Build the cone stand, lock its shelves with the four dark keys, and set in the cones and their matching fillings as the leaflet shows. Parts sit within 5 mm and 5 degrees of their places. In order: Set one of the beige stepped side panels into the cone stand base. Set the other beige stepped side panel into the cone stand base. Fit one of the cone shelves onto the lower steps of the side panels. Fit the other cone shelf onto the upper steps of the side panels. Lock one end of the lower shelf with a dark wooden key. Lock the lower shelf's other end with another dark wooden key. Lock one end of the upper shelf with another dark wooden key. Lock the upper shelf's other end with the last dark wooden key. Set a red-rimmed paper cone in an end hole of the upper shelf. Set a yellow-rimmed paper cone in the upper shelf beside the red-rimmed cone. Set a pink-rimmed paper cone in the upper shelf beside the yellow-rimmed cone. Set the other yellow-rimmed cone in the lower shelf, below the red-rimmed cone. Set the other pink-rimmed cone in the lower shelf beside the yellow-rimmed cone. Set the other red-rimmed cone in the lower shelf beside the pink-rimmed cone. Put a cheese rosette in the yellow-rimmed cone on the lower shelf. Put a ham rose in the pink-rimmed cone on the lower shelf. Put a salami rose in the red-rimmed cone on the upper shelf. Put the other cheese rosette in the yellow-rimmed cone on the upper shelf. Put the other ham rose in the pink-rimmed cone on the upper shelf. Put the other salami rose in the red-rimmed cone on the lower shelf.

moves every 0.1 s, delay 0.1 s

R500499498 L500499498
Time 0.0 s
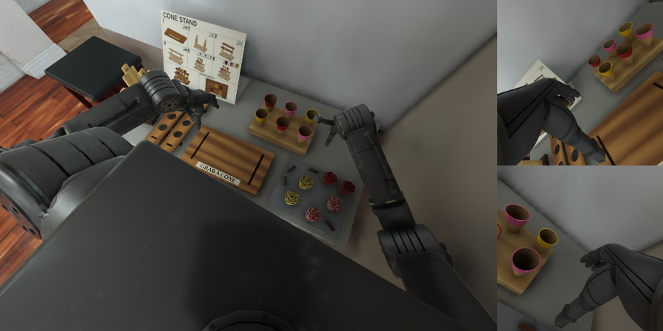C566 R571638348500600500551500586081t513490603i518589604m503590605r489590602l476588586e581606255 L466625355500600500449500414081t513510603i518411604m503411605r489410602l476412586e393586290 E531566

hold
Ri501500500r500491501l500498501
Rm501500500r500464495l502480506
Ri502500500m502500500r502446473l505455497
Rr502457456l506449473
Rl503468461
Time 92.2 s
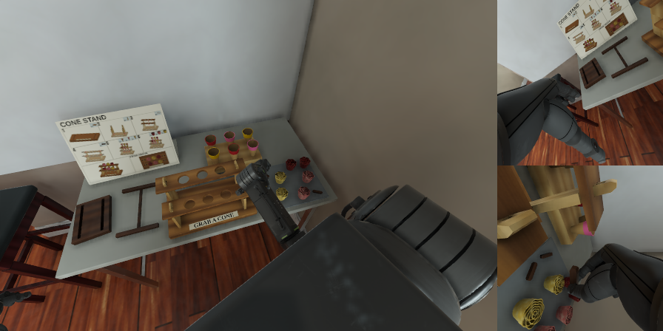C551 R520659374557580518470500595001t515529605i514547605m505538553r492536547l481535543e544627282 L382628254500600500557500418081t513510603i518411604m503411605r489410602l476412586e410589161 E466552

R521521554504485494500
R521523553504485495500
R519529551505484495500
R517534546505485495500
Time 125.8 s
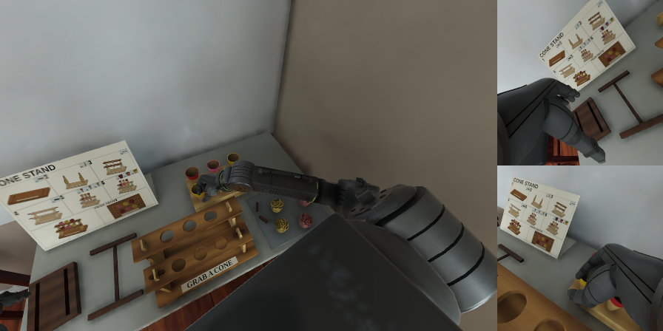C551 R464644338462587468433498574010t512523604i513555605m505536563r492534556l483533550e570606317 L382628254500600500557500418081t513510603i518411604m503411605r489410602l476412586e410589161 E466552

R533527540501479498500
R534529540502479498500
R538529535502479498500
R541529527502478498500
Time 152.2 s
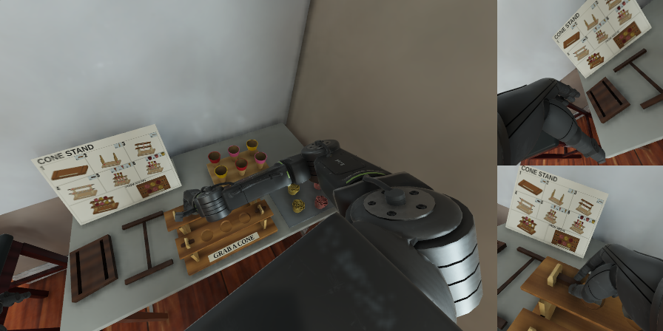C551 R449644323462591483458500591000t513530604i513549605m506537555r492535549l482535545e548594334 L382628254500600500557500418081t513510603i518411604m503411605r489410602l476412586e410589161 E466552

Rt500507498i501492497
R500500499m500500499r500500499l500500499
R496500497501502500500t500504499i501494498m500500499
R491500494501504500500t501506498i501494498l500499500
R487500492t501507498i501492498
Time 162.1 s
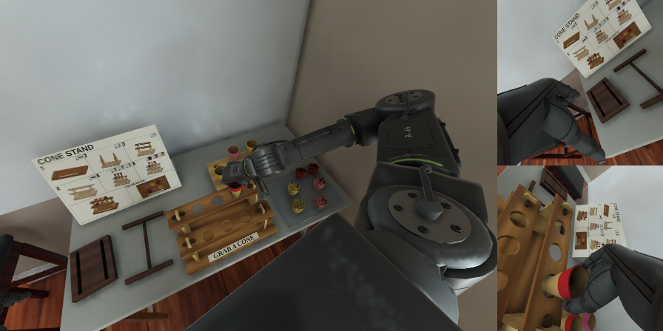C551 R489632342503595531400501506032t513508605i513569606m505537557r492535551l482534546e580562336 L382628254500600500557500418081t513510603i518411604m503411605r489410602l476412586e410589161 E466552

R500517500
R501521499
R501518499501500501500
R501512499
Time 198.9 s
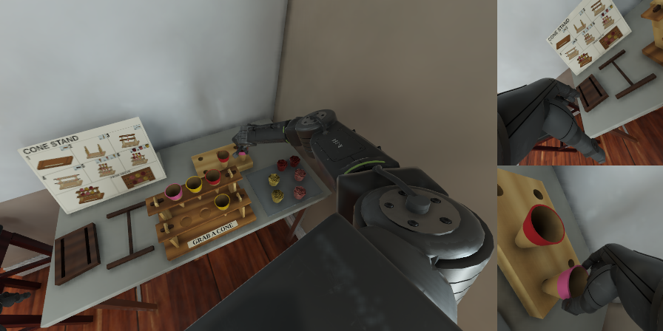C551 R492660410524595519436501577031t513508605i512568606m505536560r492534553l482533548e545577343 L382628254500600500557500418081t513510603i518411604m503411605r489410602l476412586e410589160 E466552

R501465499m500500498r500500498
R501480498
hold
hold
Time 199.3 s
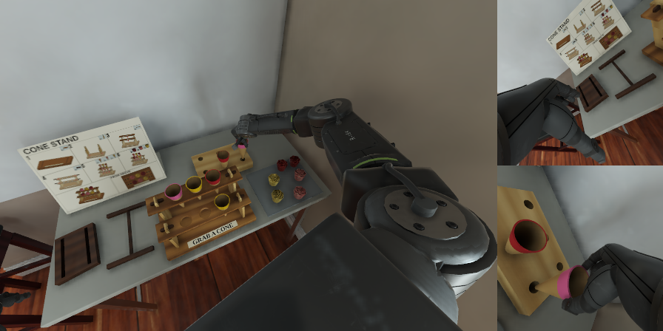C551 R492651410524595519436501577031t513508605i512568606m505536558r492534552l482533547e549572344 L382628254500600500557500418081t513510603i518411604m503411605r489410602l476412586e410589160 E466552

hold
R500484498
R500467496e510481504
R498449491500497500500e520471503
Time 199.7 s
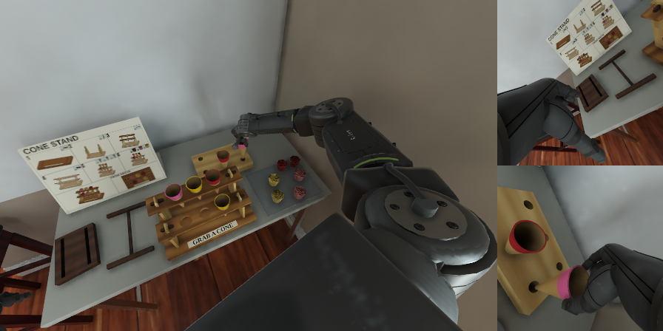C552 R492647409524595519436501576031t513508605i512568606m505536558r492534552l482533547e551569344 L382628254500600500557500418081t513510603i518411604m503411605r489410602l476412586e410589160 E466552

R496442485500493500500e523468502
R493438477500489500500
R490439470500487500500
R486444462500486500500
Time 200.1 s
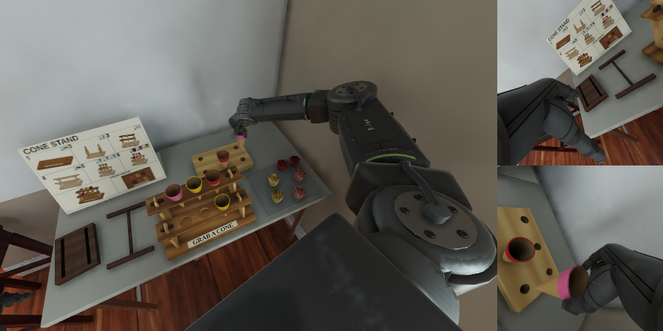C551 R489627403522595522428500569031t513508605i512568606m505536558r492534552l482533547e560559344 L382628254500600500557500418081t513510603i518411604m503411605r489410602l476412586e410589160 E466552

R483450455500485500500
R481457448500485500500
R479463443499485500500e509485498
R477470439499485500500e504487500
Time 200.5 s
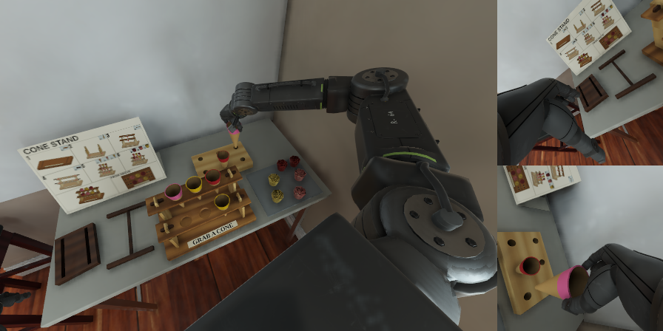C551 R483611387517595526417500556031t513508605i512568606m505536558r492534552l482533547e566553343 L382628254500600500557500418081t513510603i518411604m503411605r489410602l476412586e410589160 E466552

R477476437499485500500e499489500
R476481436499485500500e493493502
R475486435499485500500e489495504
R475492434500485500500e485497505
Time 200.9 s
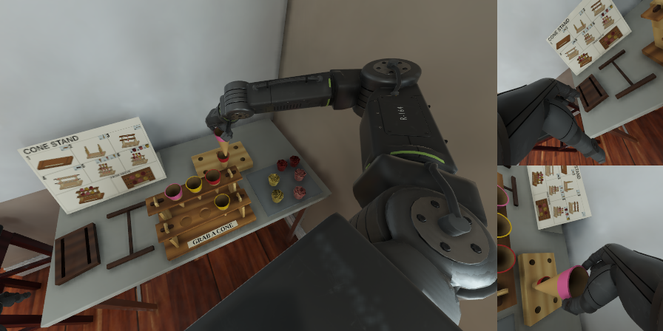C551 R474604365513595528409500540031t513508605i512568606m505536558r492534552l482533547e565550343 L382628254500600500557500418081t513510603i518411604m503411605r489410602l476412586e410589161 E466552

R475499434500484500500e478499506
R476509435499484500500
R477519438499485500500
R480533445499485500500
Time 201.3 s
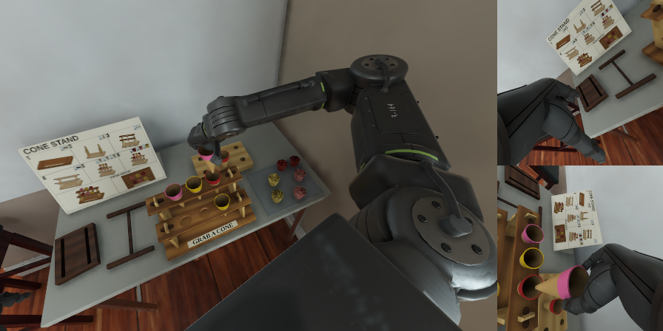C551 R467604346508595530403500525031t513508605i512568606m505536558r492534552l482533547e557551346 L382628254500600500557500418081t513510603i518411604m503411605r489410602l476412586e410589161 E466552

R483545454499486501500
R489556467500488501500e479531501
R494562478500491501500
R498563488t499505499i502495499m500500499r500501499
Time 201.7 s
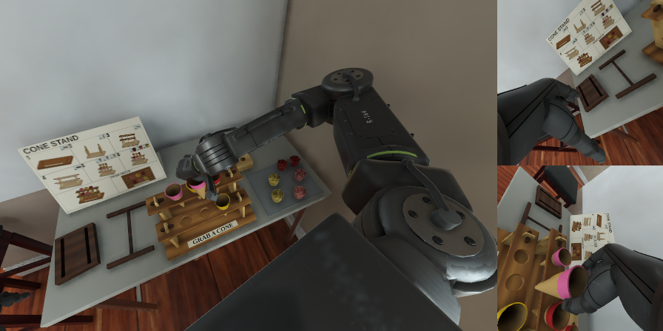C551 R461620332503595531400500510031t513508605i512568606m505536558r492534552l482533547e549561346 L382628254500600500557500418081t513510603i518411604m503411605r489410602l476412586e410589161 E466552

R500561493
R501554497
R501546498
R502529499500500500500
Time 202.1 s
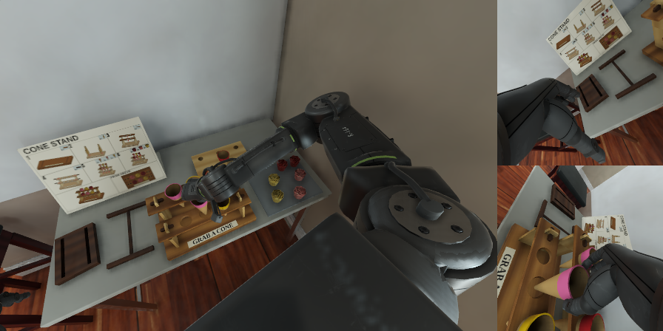C551 R460641329502595531400500507031t512508604i514567605m505536557r492535551l482533547e546573344 L382628254500600500557500418081t513510603i518411604m503411605r489410602l476412586e410589161 E466552

R502514500
Rt501504500i499496500
hold
hold
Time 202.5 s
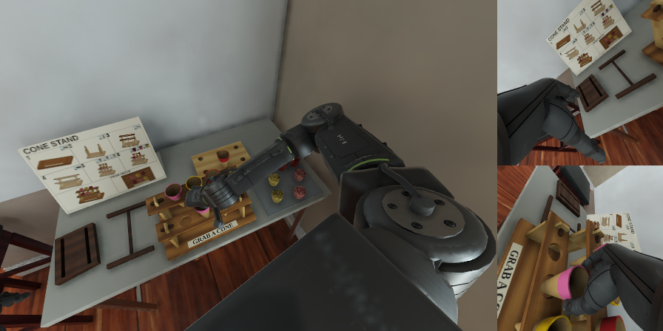C551 R460646329502595531400500507031t512508604i513567605m505536557r492535551l482533547e546575343 L382628254500600500557500418081t513510603i518411604m503411605r489410602l476412586e410589161 E466552

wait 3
R501499500
hold
hold
R501509500e498503499
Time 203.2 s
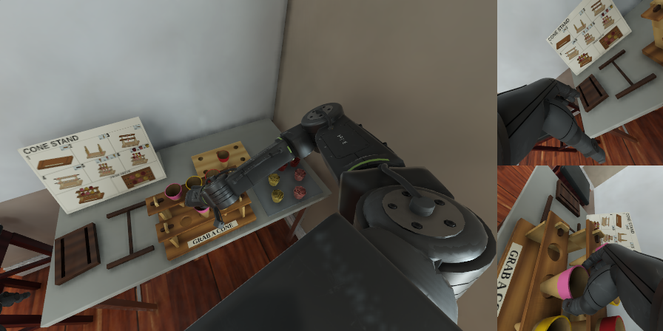C551 R460646329502595531400500507031t512508604i512567605m505536557r492535551l482533547e546575343 L382628254500600500557500418081t513510603i518411604m503411605r489410602l476412586e410589161 E466552

R501518500500500501500e497508497
R501522499
R502519499
R502512499
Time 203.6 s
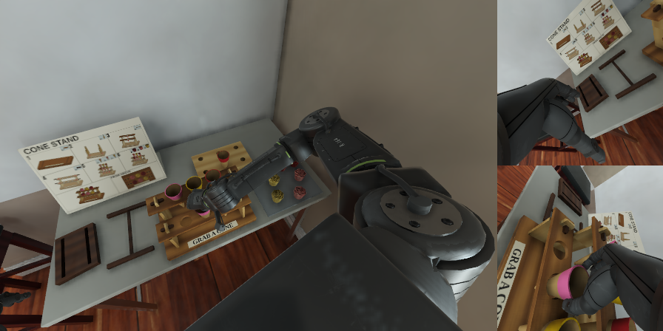C551 R460654329501595531400499507031t512508604i512567605m505536557r492535551l482533547e545578342 L382628254500600500557500418081t513510603i518411604m503411605r489410602l476412586e410589161 E466552

R502507499t501503500i500497500
Rt500501500i500499500
R501501500t500499500i500501500
Rt500499500i500501500
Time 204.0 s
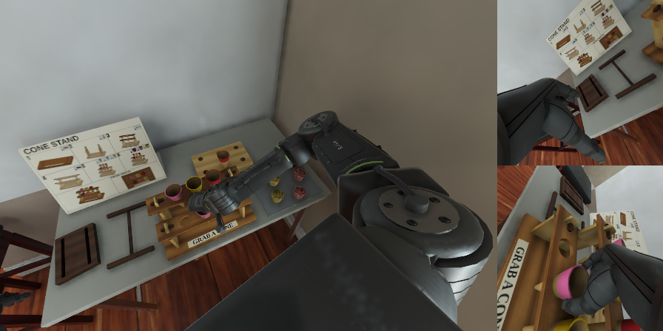C551 R460655329501595531400499507032t512507604i512569605m505536557r492535551l482533547e545580342 L382628254500600500557500418081t513510603i518411604m503411605r489410602l476412586e410589161 E466552

Rt500498500i500502500
Rt500497500i500503500
Rt500494500i500506500m500500501r500500501l500500501
Rt500493500i500509500m500500503r500500502
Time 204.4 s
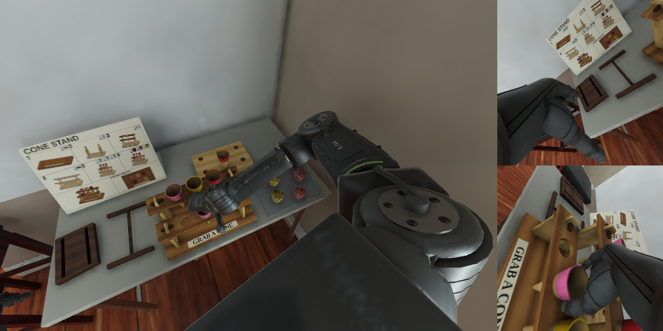C551 R460655329501595531400499507039t512503604i512573605m505536558r492535552l482533547e545580342 L382628254500600500557500418081t513510603i518411604m503411605r489410602l476412586e410589161 E466552

Rt500495500i500507500m500500504
Rt500498500r500500502l500500501
R501491500m500500502l500500501
R501477501l500500501
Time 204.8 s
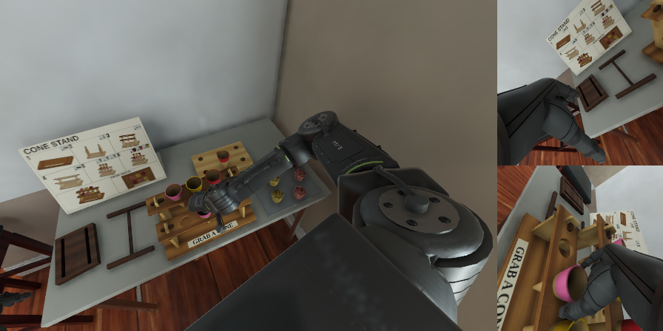C551 R460654329501595531400499507045t512500604i512579605m505536561r492535554l482533548e545579342 L382628254500600500557500418081t513510603i518411604m503411605r489410602l476412586e410589161 E466552

R501462504500503500500r500500501l500500501
R502450509500509500500l500500501e504473509
R503446518500515500500l500500501e505470509
R505448530500519500500m500500501r500499501
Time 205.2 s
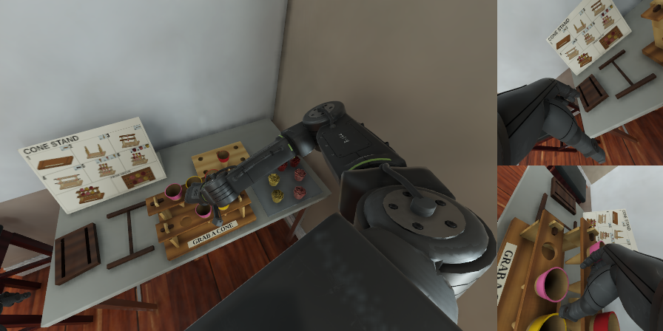C551 R461637334505595531402499518045t512500604i512579605m505536562r492535555l482533549e547571344 L382628254500600500557500418081t513510603i518411604m503411605r489410602l476412586e410589161 E466552

R506457539500521500500
R507470544500522499500
R508484549500522499500
R509494556500522499500
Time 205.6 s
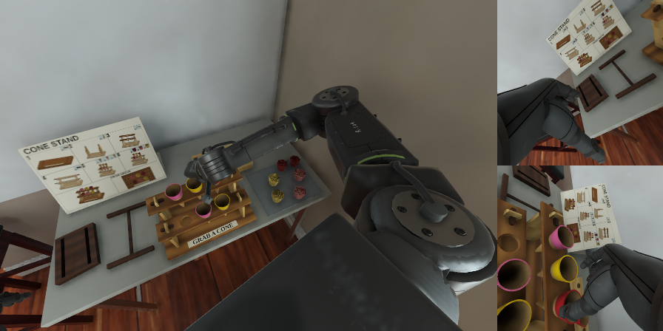C551 R462628347512595528408500540045t512500604i512579605m505536563r492534555l482533550e549565346 L382628254500600500557500418081t513510603i518411604m503411605r489410602l476412586e410589161 E466552

R510503561500522500500e499496501
R510510563500522500500
R510518562501522500500
R509525559501522500500
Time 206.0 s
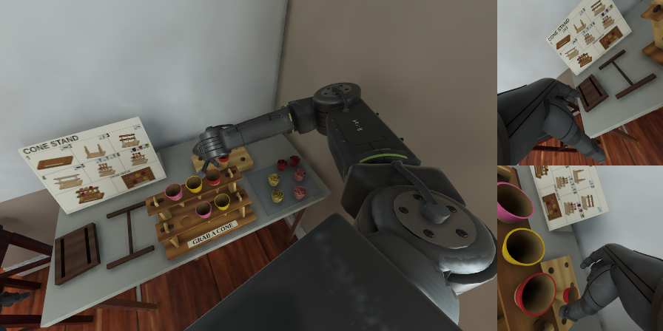C551 R466631371520595523424501565045t512500604i512579605m505536563r492534555l482533550e548564346 L382628254500600500557500418081t513510603i518411604m503411605r489410602l476412586e410589160 E466552

R509531556501521500500
R509536554501521500500
R508538551501521500500
R508538547501520500500
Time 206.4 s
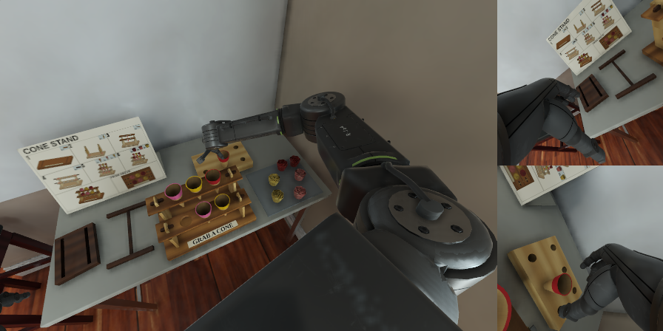C551 R469643389526595517443501582045t512500604i512579605m505536563r492534555l482533550e540571345 L382628254500600500557500418081t513510603i518411604m503411605r489410602l476412586e410589160 E466552

R507536539501518500500
R506534530501514500500e466519490
R504527520501510500500
hold
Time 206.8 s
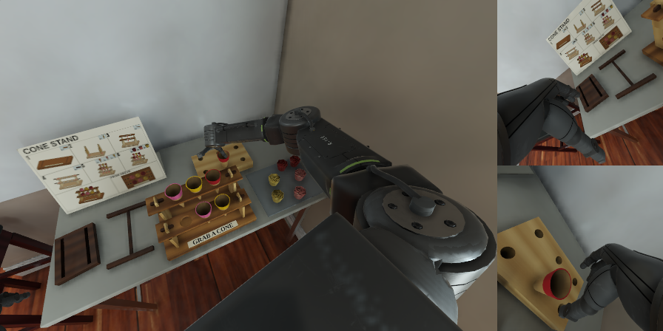C551 R470653399528595512456501590045t512500604i512579605m505536563r492534555l482533550e530577341 L382628254500600500557500418081t513510603i518411604m503411605r489410602l476412586e410589160 E466552

hold
hold
hold
R501512499
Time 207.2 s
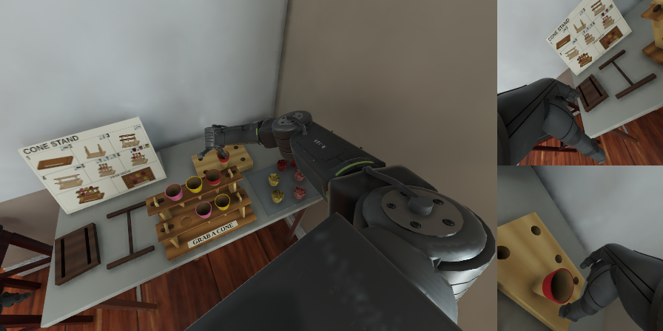C551 R470655400528595512458501591045t512500604i512579605m505536563r492534555l482533550e528578341 L382628254500600500557500418081t513510603i518411604m503411605r489410602l476412586e410589160 E466552

R501522499t500504500i500498500
R501526499t500506500i500496500
R501521499i500496500
R501512499t500505500i500496500
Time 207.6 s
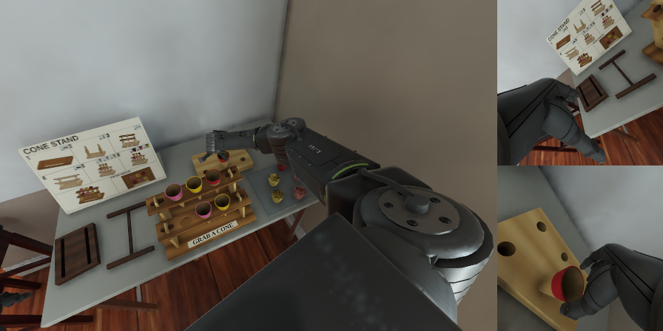C551 R471663400528595512458501591038t512505604i512575605m505536563r492534555l482533550e525583338 L382628254500600500557500418081t513510603i518411604m503411605r489410602l476412586e410589160 E466552

R502506499501500500500t500505500i500496500
Ri500496500
Rt500504500i500496500
Rt500499500i500496500
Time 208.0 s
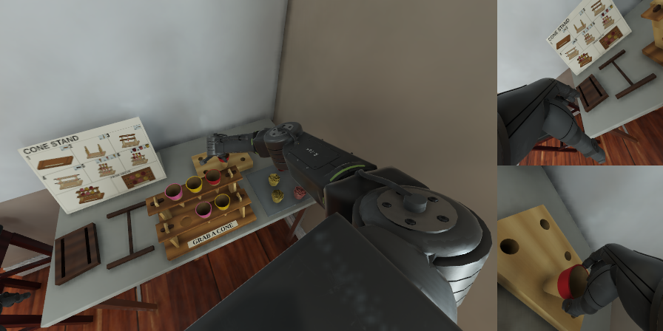C551 R471664400528595513458500591033t512508604i512571605m505536563r492534555l482533550e524584338 L382628254500600500557500418081t513510603i518411604m503411605r489410602l476412586e410589160 E466552

Rt501500500i501500500
Rt501505500i501496500m500500499r500500499
R501498499m500500497r500500498l501500498
R501493499t500506500i500495500r500500497
R501485499m500500497
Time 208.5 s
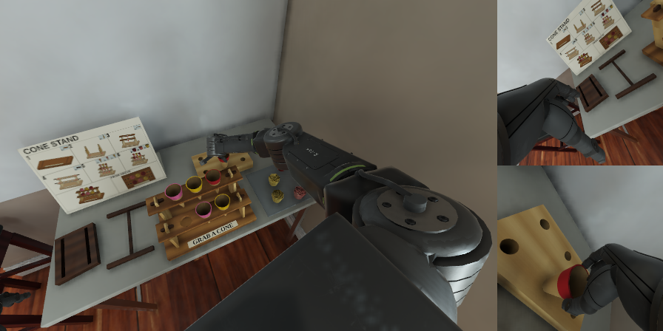C551 R471664400529595513458500591032t513509604i513570605m505536561r492534554l482533549e524584338 L382628254500600500557500418081t513510603i518411604m503411605r489410602l476412586e410589160 E466552

R501470500m500500498r500500498l500500498
R502459500m500500498r500501498
R501465500e511478511
R502480499e505487506
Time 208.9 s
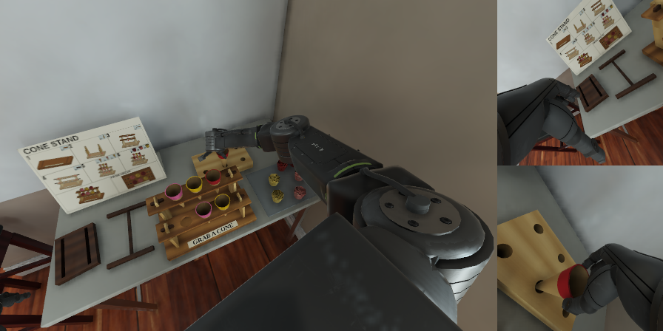C551 R470654400528595514458500591031t513509604i513570606m505536558r492534551l482533546e529578341 L382628254500600500557500418081t513510603i518411604m503411605r489410602l476412586e410589160 E466552

hold
hold
hold
hold
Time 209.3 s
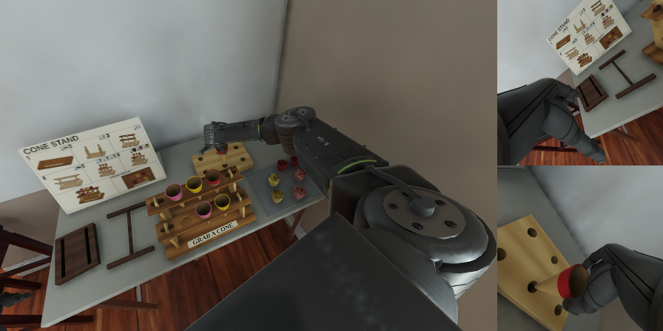C551 R471651400529595513458500591031t513509604i513570606m505536558r492535551l482533546e530576342 L382628254500600500557500418081t513510603i518411604m503411605r489410602l476412586e410589160 E466552

hold
R501484498
R500468497500499500500
R499451493500496500500
R497443487500491500500
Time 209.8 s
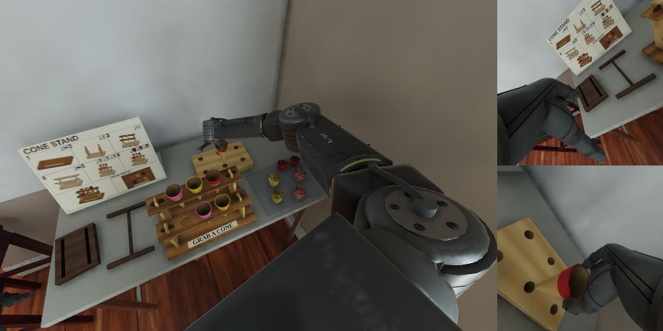C551 R470640398528595514455500589031t513509604i513570606m505536558r492535551l482533546e533572344 L382628254500600500557500418081t513510603i518411604m503411605r489410602l476412586e410589160 E466552

R495439478500486500500e526468509
R492440471500482500500e525468507
R490444462500481500500
R488449456499480500500
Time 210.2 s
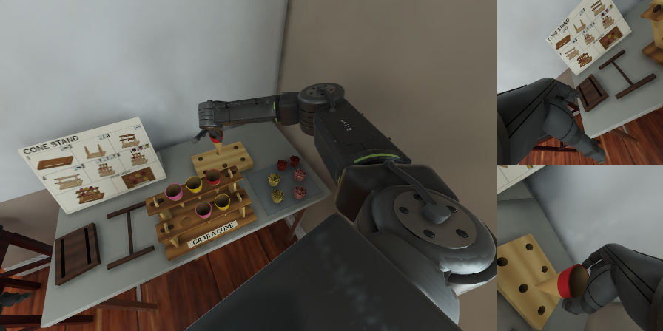C551 R467620389524595520438499579031t513509604i513570606m505536558r492535551l482533546e542562346 L382628254500600500557500418081t513510603i518411604m503411605r489410602l476412586e410589160 E466552

R485456449499480500500
R483462445499480500500
R482470441500480500500e501486501
R482475438500480499500e496488501
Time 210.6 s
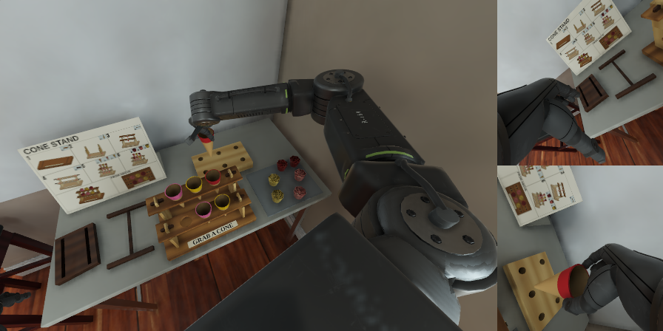C551 R461609373520595525423499564031t513509604i513570606m505536558r492535551l482533546e546556347 L382628254500600500557500418081t513510603i518411604m503411605r489410602l476412586e410589160 E466552

R481481436500480499500e491491501
R481485434499480500500e488492501
R480492434499480500500
R480499434499480500500e479494501
